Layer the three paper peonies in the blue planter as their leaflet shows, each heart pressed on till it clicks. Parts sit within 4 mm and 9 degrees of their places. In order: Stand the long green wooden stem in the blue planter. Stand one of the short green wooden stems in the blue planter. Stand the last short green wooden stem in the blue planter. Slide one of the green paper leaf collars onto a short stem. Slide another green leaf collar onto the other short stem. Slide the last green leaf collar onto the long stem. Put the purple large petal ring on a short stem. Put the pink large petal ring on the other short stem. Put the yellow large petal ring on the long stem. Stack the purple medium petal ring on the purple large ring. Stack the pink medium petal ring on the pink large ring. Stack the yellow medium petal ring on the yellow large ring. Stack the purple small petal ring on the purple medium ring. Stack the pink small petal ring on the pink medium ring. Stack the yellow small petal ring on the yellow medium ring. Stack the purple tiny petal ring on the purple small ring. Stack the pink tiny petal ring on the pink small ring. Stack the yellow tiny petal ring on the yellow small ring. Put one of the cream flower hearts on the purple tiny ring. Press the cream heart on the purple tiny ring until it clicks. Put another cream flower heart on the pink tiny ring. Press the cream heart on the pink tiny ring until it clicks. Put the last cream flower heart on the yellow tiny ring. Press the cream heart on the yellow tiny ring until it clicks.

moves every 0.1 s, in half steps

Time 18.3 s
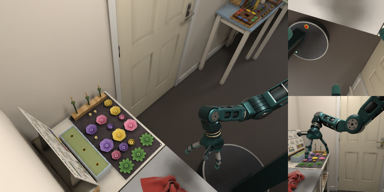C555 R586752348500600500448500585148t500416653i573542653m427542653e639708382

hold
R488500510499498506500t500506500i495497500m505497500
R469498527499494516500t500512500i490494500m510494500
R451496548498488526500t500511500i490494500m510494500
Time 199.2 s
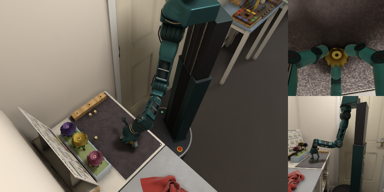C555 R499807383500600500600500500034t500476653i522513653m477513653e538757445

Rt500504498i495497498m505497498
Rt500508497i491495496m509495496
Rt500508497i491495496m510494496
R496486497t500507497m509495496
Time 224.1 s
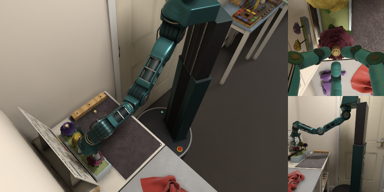C555 R455760346500600500598500519022t500481652i516509653m483510652e507719403

hold
Rt500505500i495497500m504497500
Rt500505500i495497500m505497500
Rt500504500i495497500
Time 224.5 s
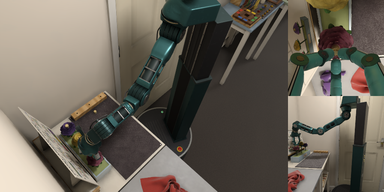C555 R456760346500600500598500519007t500488652i510506653m489506653e507719403

Rt500505500i495497499m505497499
Rt500505500i495497499m505497499
Rt500505500m504497500
R498504500m504498500
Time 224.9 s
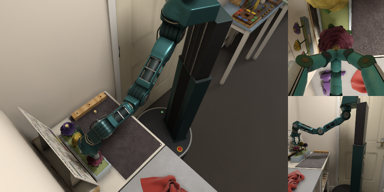C555 R455760346500600500598500519000t500492653i507504653m492504653e507719403

R498508498t500504498i494497497m505497498
R498512498t500505497i493496496m506497496
R500512500t500506497
R500514502i493496496
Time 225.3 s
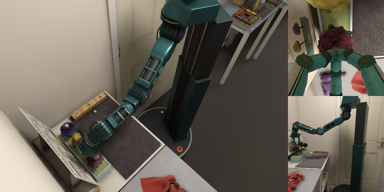C555 R455762345500600500598500519000t500493653i507504653m493504653e507719403

R500518502t500508497i490494495m509495496
R500518500
Rm509495495
R500518500500500498500t500507496
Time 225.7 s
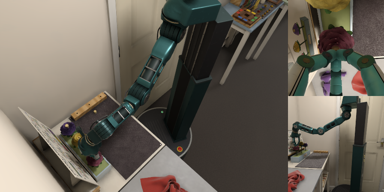C555 R455762345499600500598501519000t500493653i507504653m493504653e507719403

hold
hold
hold
R502500500
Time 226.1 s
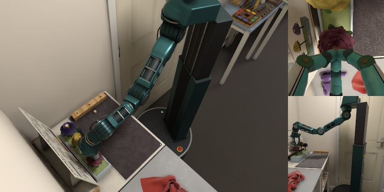C555 R455762345499600499598501519000t500493653i506504653m493504653e506720403

R500484500t500503497i495497496m505497496
R498480498t500495499i503502498m497502499
Rt500489500i509505499m491505500
Rt500489500i510506500m491505500
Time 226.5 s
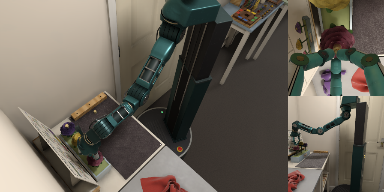C555 R455759345500600500598500519011t500485652i511506652m488507652e506719403

hold
hold
R517496519500502500500
R534492540500504500500
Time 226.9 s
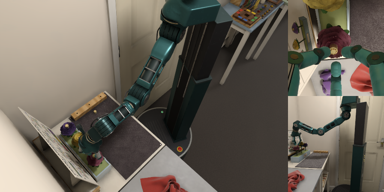C555 R458759348500600500598500518022t500481652i517510652m484509652e507721404

R535504569500504500500
R521520589500504500500
R503534600502506498500
R487542599502506498500
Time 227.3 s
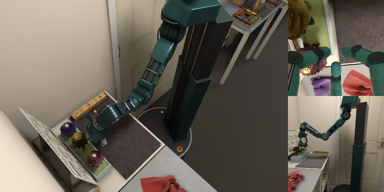C555 R461763366500600500599500514022t500481652i517510652m484509652e511735415

R477546597502506498500
R475546595502506500500
R473544595500506500500
R471546594500504500500
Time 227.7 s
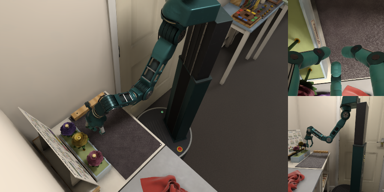C555 R456772384500600500599500511022t500481652i517510652m484509652e513745429

R469546594500504500500
R467546594502506500500
R468548592502506500500
R470548592500506500500
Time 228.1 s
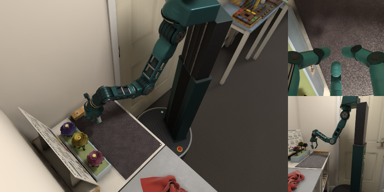C555 R449783406500600500600500506022t500481652i517510652m484509652e515750442

R470548590500506500500
R470548592500506500500
R470552590
R471554586502504502500
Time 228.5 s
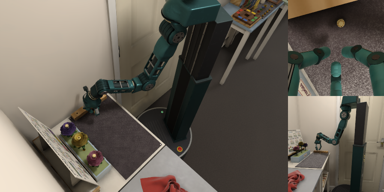C555 R443792423501600500600499503022t500481652i517510652m484509652e518754451

R476552567502506502500
R484546546
R492526523
R499508508
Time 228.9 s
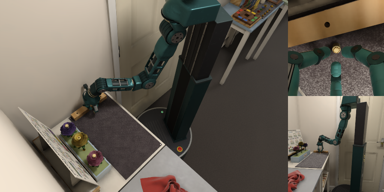C555 R440801434500600500600500501022t500481652i517510652m484509652e519754455

hold
hold
R500518498
R501534496
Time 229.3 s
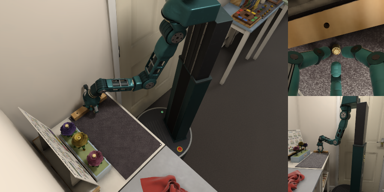C555 R440804434500600500600500501022t500481652i517510652m484509652e519755455

R500536498
R500526500
R500514500
hold
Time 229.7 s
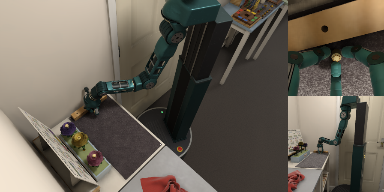C555 R440808434500600500600500501022t500481652i517510652m484509652e520755456

R500500500
hold
Rt500502500i498499500m502499500
Rt500504500i496498500m504498500
Rt500504500
Rt500504500i496497500m504498500
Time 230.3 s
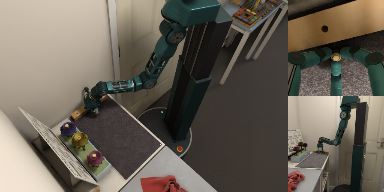C555 R440808434500600500600500501016t500484652i514508653m486508652e520755456

Rt500504500i495497500m504498500
Rt500502499i496498498m503498498
Rt500505497i492496495m507496495
Rt500508495i489494492m511494493
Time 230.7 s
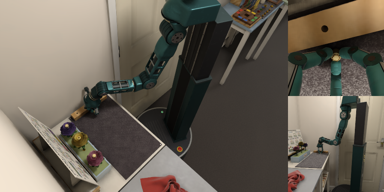C555 R440808434500600500600500501014t500485653i513508653m487507653e520755456

R500496498t500508496i489494494
R499476492
R499452480i490494495
R497432457500502500500
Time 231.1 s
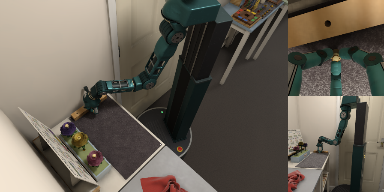C555 R440803432500600500600500501012t500486652i513507652m488507651e519754455

R496426438
R495422426500504500500
R495420422
R495418422500504498500
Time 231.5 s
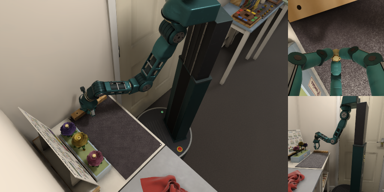C555 R439787417499600500600501498012t500486652i513507652m488507651e512751447

R495420424
R495422424500502498500
R495422422500504500500
R496424420
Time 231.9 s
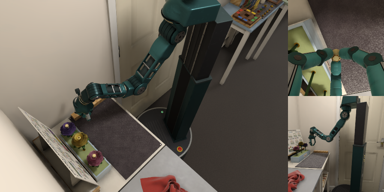C555 R438772403500600500600500496012t500486652i513507652m488507651e503742434

R496424418498502500500
R494426418498502500500
R494430416500504500500
R495444410
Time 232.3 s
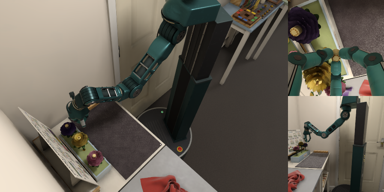C555 R437755383500600500600500493012t500486652i513507652m488507651e497729421

R494458408500502500500
R496484418498502500500
R496506438
R498512467
